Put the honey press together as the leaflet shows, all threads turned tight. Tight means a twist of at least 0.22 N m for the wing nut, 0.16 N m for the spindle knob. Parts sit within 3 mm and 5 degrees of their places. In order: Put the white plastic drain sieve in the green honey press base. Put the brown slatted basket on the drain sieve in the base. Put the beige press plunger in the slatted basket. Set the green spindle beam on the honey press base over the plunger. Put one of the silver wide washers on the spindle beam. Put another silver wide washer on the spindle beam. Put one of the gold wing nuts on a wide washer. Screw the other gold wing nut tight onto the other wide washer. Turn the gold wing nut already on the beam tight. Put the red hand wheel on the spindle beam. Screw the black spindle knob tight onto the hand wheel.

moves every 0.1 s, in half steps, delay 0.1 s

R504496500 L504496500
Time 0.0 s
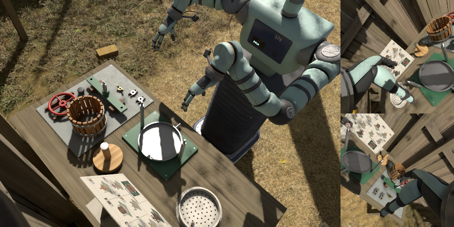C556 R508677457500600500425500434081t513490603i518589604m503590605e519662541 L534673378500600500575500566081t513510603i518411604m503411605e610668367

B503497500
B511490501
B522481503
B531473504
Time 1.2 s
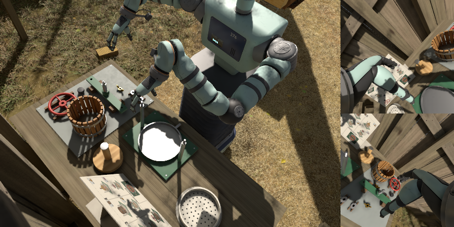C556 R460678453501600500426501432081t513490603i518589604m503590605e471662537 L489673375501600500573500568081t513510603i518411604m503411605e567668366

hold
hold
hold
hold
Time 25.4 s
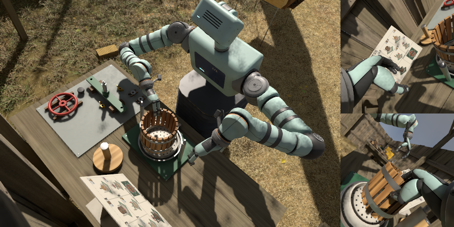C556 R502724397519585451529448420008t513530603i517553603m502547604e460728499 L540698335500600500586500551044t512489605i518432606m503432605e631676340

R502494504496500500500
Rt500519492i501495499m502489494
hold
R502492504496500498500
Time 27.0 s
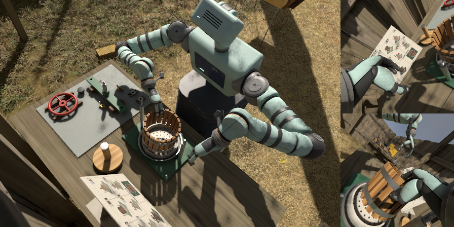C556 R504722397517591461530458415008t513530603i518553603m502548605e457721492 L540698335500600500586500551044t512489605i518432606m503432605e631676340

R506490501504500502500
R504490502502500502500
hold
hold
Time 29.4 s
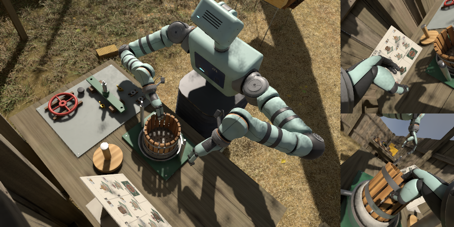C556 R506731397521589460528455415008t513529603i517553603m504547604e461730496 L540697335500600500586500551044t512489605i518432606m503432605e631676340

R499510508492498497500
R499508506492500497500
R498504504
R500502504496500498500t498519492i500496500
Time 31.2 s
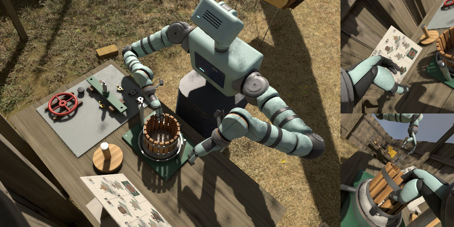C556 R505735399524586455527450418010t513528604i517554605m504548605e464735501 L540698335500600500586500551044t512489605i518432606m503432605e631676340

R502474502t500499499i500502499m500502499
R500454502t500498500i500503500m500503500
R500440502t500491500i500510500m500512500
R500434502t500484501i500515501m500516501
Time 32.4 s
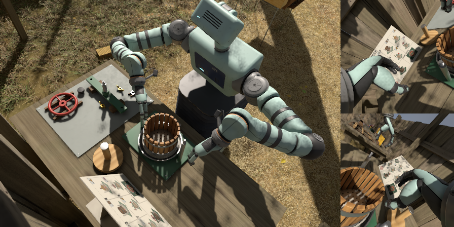C556 R488708385513593467506466406050t513508605i518571605m504571605e454706483 L540698335500600500586500551044t512489605i518432606m503432605e631676340

R428508445521528504500
R428514445519530504500
R426524445519530504500
R428534445521528504500
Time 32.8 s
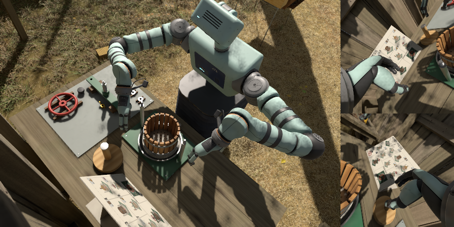C556 R471709373505598480485481403050t513508605i518571605m504571605e455698471 L540698335500600500586500551044t512489605i518432606m503432605e631676340

R432542449521528504500
R437546454519528504500
R452538465512522503500
R467526477508514503500
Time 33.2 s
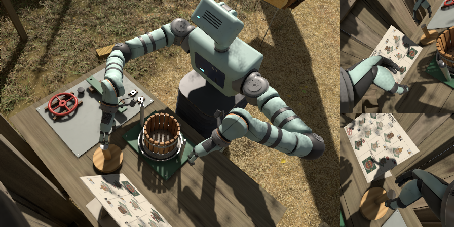C556 R455718361502600496465497406050t513508605i518571605m504571605e461695457 L540698335500600500586500551044t512489605i518432606m503432605e631676340

R485512492504506504500
R496502500
hold
hold
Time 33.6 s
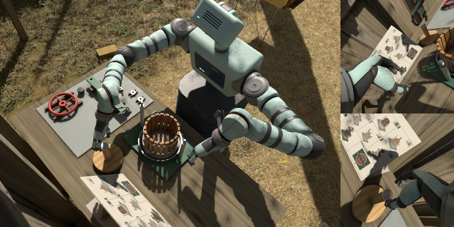C556 R451721358500600500459500409050t513508605i518571605m504571605e465694452 L540698335500600500586500551044t512489605i518432606m503432605e631676340

hold
hold
hold
R498512502
R496526502
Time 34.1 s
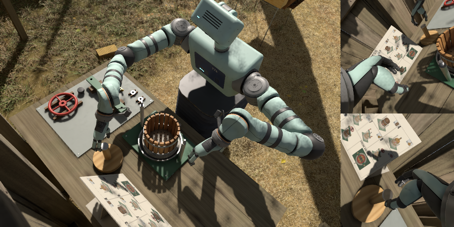C556 R451722358500600500459500409050t513508605i518571605m504571605e465694452 L540698335500600500586500551044t512489605i518432606m503432605e631676340

R496530504
R498532504
R500528504
R500518504
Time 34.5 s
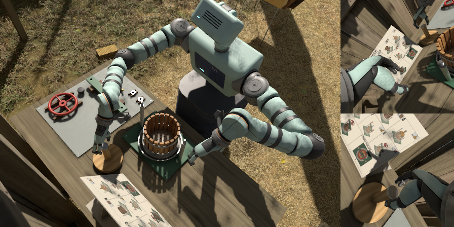C556 R450730358500600500459500409050t513508605i518571605m504571605e465698452 L540698335500600500586500551044t512489605i518432606m503432605e631676340

R500508504
hold
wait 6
Rt500505500i500495500m500495500
R500498504
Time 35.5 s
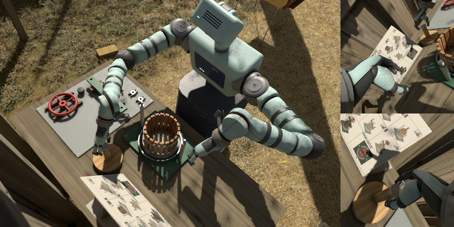C556 R450732358500600500459500409050t513508605i518571605m504571605e465700453 L540698335500600500586500551044t512489605i518432606m503432605e631676340

Ri500495500m500495500
R500498504t500504500i500495500m500495500
R500500504t500504500i500495500m500495500
Rt500504500i500495500m500495500
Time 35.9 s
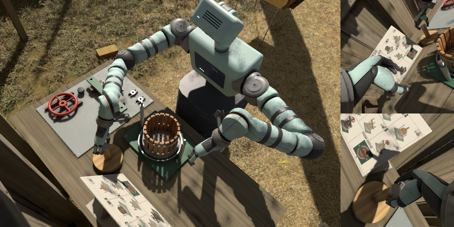C556 R450732358500600500459500409039t513513605i518564605m504564605e465700453 L540698335500600500586500551044t512489605i518432606m503432605e631676340

Rt500504500i500495500m500495500
Rt500504500i500495500m500495500
Rt500505500i500495500m500495500
Rt500505500i500495500m500495500
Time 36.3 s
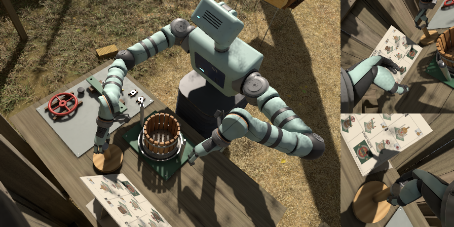C556 R450733358500600500459500409028t513517605i518558605m504558605e465700453 L540698335500600500586500551044t512489605i518432606m503432605e631676340

Rt500500499i500499500m500495500
R502494504t500502500i500498500m499500500
R505476506t501512498i500492498m500498499
R511452507t502523494i499486496m500495498
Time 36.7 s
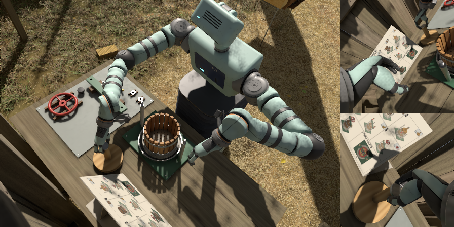C556 R450731358500600500459500409026t513518605i518557606m503556605e464700453 L540698335500600500586500551044t512489605i518432606m503432605e631676340

R525430511t503529490i499481493m500491496
R538414516
R542406520t503527490i499479492m501490496
R544406520
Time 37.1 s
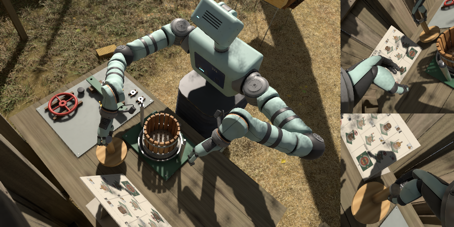C556 R456716360500600499459499409022t513521604i518557606m503555605e463694454 L540698335500600500586500551044t512489605i518432606m503432605e631675340

R546408519t502527490
R551412523
R561418526
R567426529
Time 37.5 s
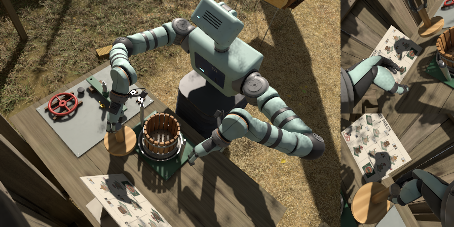C556 R467697364500600499459499409022t513521604i517557606m504555605e463683454 L540698335500600500586500551044t512489605i518432606m503432605e631676340

R578440532502500498500
R586458533
R590476537
R593488539
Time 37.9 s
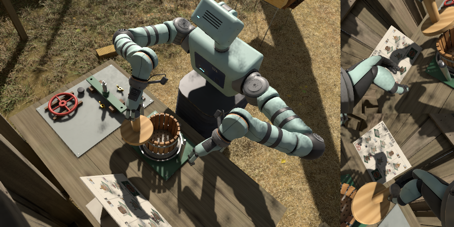C556 R485687371500600500459500409022t513521604i517557606m504555605e465673454 L540698335500600500586500551044t512489605i518432606m503432605e631676340

R590502537
R586512535
R567512527
R544508520
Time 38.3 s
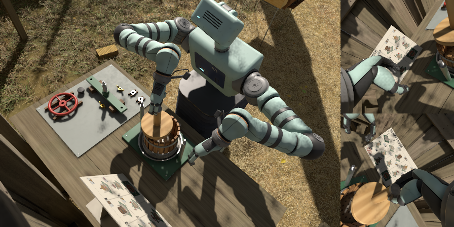C556 R504688378500600500459500409022t513521604i517557606m504555605e466667455 L540698335500600500586500551044t512489605i518432606m503432605e631676340

R523504512
hold
hold
hold
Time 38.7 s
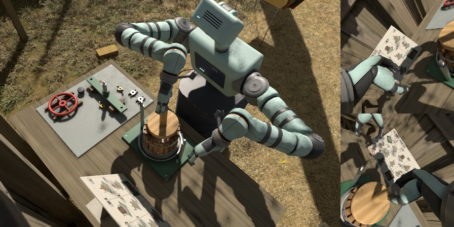C556 R508690380500600500459500409022t513521604i517557606m504555605e467665454 L540698335500600500586500551044t512489605i518432606m503432605e631676340

hold
R500498504496500502500
R501500506494500503500
R501502506496500500500
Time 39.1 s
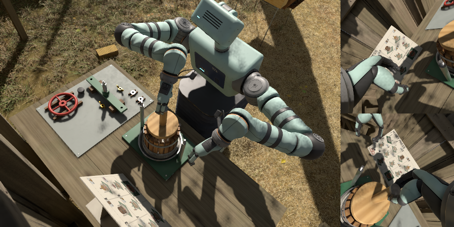C556 R508690380499600499459498409022t513521604i517557606m504555605e467665454 L540698335500600500586500551044t512489605i518432606m503432605e631676340

R500504504496500500500
R500508504
R500510504
R500512504
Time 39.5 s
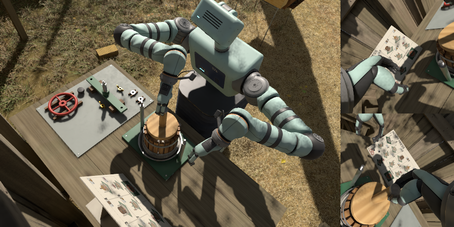C556 R508693380499600496459496409022t513521604i517557606m504555605e466668455 L540698335500600500586500551044t512489605i518432606m503432605e631676340

R500518504
R500528504e495530494
R500538504e493540495
R500554502
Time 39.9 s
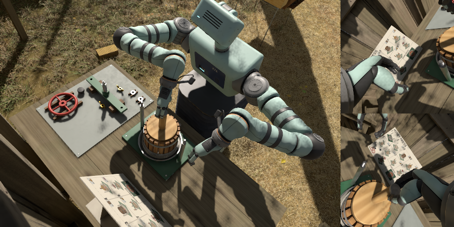C556 R508699380499600496459496409022t512521604i517557606m504555605e465671454 L540698335500600500586500551044t512489605i518432606m503432605e631676340

R500568502
R500576504
R500574504
R500564504
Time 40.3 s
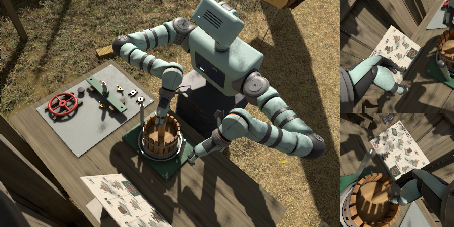C556 R508715380499600497459496409022t512521604i517557606m504555605e464681454 L540698335500600500586500551044t512489605i518432606m503432605e631675340

R500550504
R502532504
R500518504
R500508502
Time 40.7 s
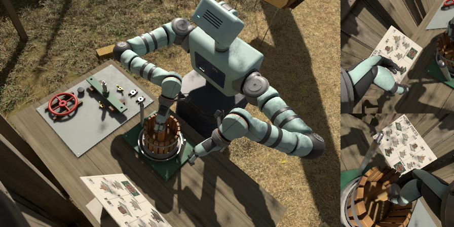C556 R508726380499600496459496409022t512521604i517557606m504555605e463690454 L540698335500600500586500551044t512489605i518432606m503432605e631675340

R500502502
hold
R500498504
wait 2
Rt502521494i500484495m500493498 Lt500503500i500497500m500497500
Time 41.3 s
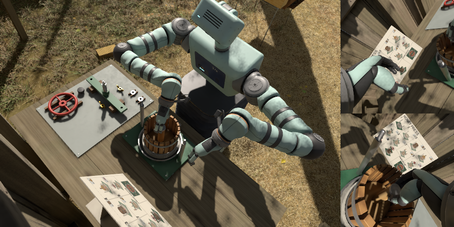C556 R508727380499600496459496409022t512521604i517557605m504555605e463691454 L540698335500600500586500551044t512489605i518432606m503432605e631675340

R500496502t501507499i500495499m500498500 L500494502t500507500i500493500m500493500
Rt500499500i500501500m500501500
R500494502t500499500m500501500
R500474504t500499500i499502500m500502500
R497452506t500499500i499502500m500502500
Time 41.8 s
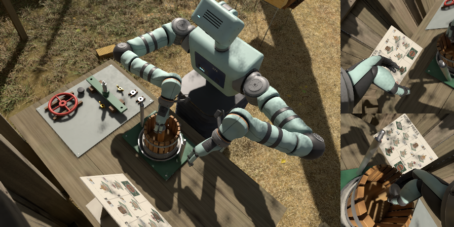C556 R508727380499600497459496409026t512518605i518558606m504556605e463691454 L540697335500600500586500551057t512495605i518426606m503426605e631675340

R484436520500502500500t500496499i500505499m500506499e492468515
R469430533500504500500t500491499i500510499m500512499 L497496506
R456430545500504500500t500487500i500514500m500516500 L480500520500498500500
R447430554500504500500 L461506534500496500500
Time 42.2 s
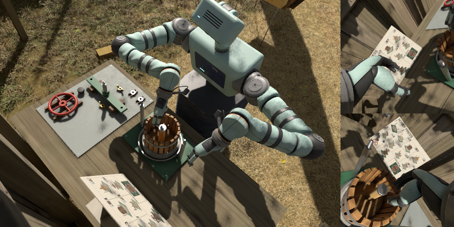C556 R504715384499600496458496409036t512514604i518564605m504562605e461683458 L540697335500600500586500551058t512496605i518425606m503425605e631676340

R440442561502506500500i500506500 L443510548498496500500
R433458567502508500500 L430512560498496500500
R429478572502508500500 L422512564500494500500
R427492574502510500500e478512597 L422512564500494500500
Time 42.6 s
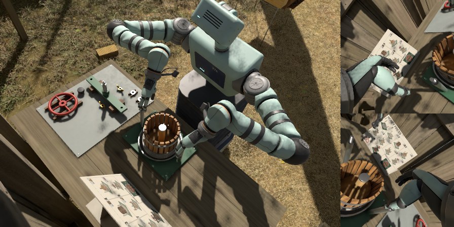C556 R491703397499600497454497411058t512504605i517574605m504574605e455675475 L528700345500600500585500553058t512496605i518425606m503425605e615678336

R425500574502510500500e486518596 L422512564500494502500
R425506574502508500500e494520597 L424512564500494502500
R427514572502508500500 L424510566500496500500
R429520568502510500500 L424512564500496500500
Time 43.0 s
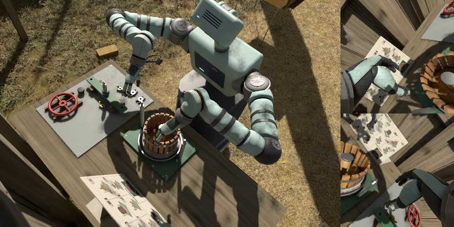C556 R474703413499600497448497415058t512504605i517574605m504574605e452678498 L510704359500600500582500558058t512496605i518425606m503425605e592678336

R428528566502510502500 L424512562500494502500
R428532566502510502500 L424512562500494502500e406508542
R430534564502510500500 L424512562500494502500e408512548
R430534564500508500500 L426514564500494502500
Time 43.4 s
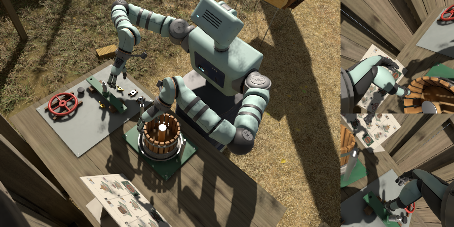C556 R457709428499600498442498419058t512504605i517575605m504574605e455680519 L492707373501600500579499561058t512496605i518425606m503425605e570677344

R430534564500508500500 L430520564500494502500
R430534564502508500500 L434524565500494502500
R432534561502508502500 L445534568500496502500
R432536561500510502500 L455546569500496502500
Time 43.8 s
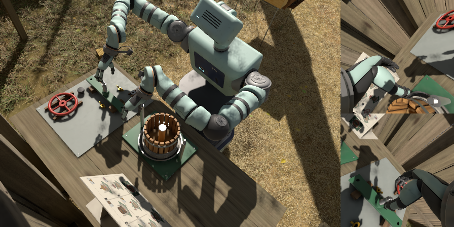C556 R439719444500600499436499423058t512504605i517575605m504574605e465675537 L474713389501600500576499565058t512496605i518425606m503425605e549679361

R436544559500510500500 L463554568500494502500
R439554555502508500500 L469560570500494502500
R447562550502506500500 L471562569502496502500
R456566543500504502500 L471560569502496502500
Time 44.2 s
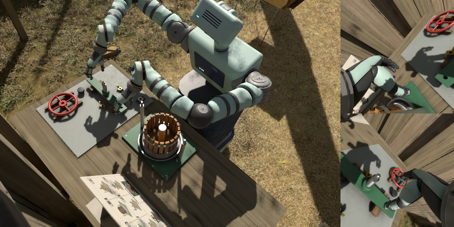C556 R426729455500600500432500427058t512504605i517575605m504574605e468672541 L466724403501600499573500568058t512496605i518425606m503425605e541683371

R469554531500504502500 L473558569500494502500
R480536522 L475554567500494502500
R493516511 L481542552
L487528533500498502500
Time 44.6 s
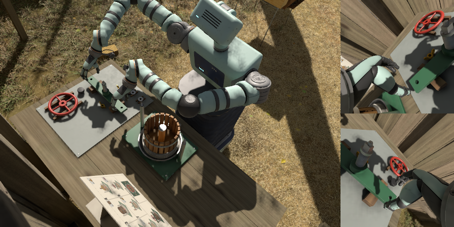C556 R417742463500600500430500428058t512504605i517575605m504574605e468674541 L459738419501600499570500571058t512496605i518425606m503425605e533691387

L495512515
hold
R502496500
L504496500
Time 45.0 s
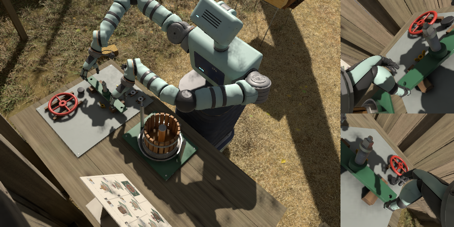C556 R417742463500600500430500428058t512504605i517575605m504574605e468675541 L456742423500600499570500572058t512496605i518425606m503425605e532693393

hold
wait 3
R504496498
R506496495 L506498497
hold
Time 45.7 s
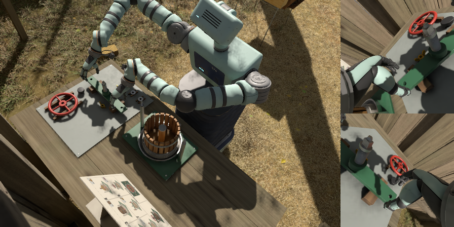C556 R417742463500600500430500429058t512504605i517575605m504574605e468675541 L457742423500600500570500572058t512496605i518425606m503425605e532693393

hold
L504496500
hold
R502500500 L504500500e498494504
R500512500 L504512500502500500500e498490504
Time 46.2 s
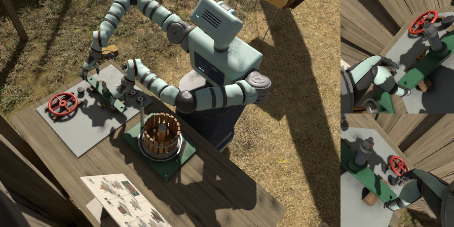C556 R417742462500600500430500428058t512504605i517575605m504574605e468675541 L457742423500600500570500572058t512496605i518425606m503425605e532693392

R498524500 L504522500e498494504
R498530500 L504528500e499496506
R500528500 L504530500e499500508
R502522500500500500500 L504522500
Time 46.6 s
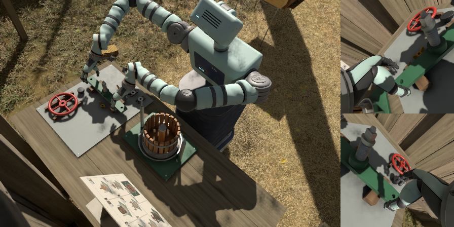C556 R416748462500600500430500428058t512504605i517575605m504574605e466678540 L457748423500600500570500572058t512496605i518425606m503425605e532691393

R504516500 L504514500
hold
hold
hold
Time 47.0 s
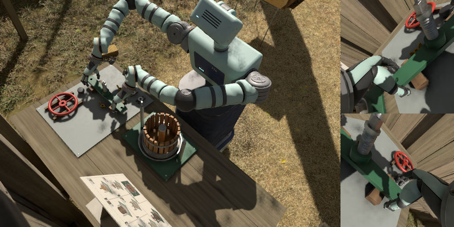C556 R416752462500600500430500428058t512504605i517575605m504574605e466681540 L457752423500600500570500572058t512496605i518425606m503425605e532692394

R502498502t501503500i500495500m500496500 L504498500t501498500i500503500m500504500
Rm500495500 Li500504500m500505500
Rt500503500i500495500m500495500 L504498500i500504500m500505500
Rt500504500i500495500m500495500 Lt500498500i500504500m500505500
R504496500i500495500m500495500 Lt500497500i500504500m500505500
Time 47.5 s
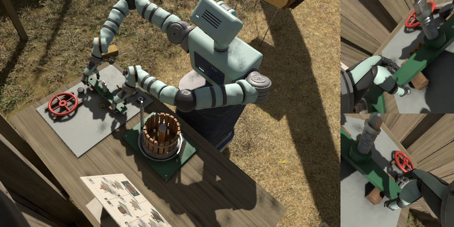C556 R416752463500600500430500428051t513506605i517570605m504570605e466681540 L457752423500600500570500572052t513494605i518429606m503430605e532692393

R504498500t500504500i500495500m500495500 L504498500i500505500m500505500
Rt500503500i500495500m500495500 Li500505500m500505500
Rt500504500i500495500m500495500 Lt500497500i500505500m500505500
Rt500504500i500495500m500495500 Li500505500m500501500
